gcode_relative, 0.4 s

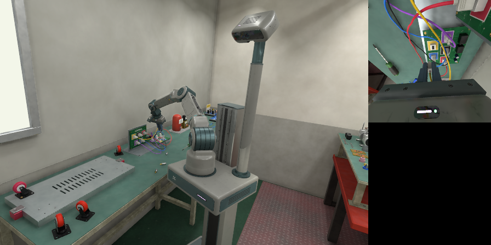R -158 -673 125, -37 -13 -92, 35 -94 -1, 10. Base. Camera 768 678 658, -63 -73 -28, -77 64 6

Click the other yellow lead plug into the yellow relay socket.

G91 G1 X4.8 Y-11.7 Z-45.2 A0.0 B0.0 C0.0 S0.0
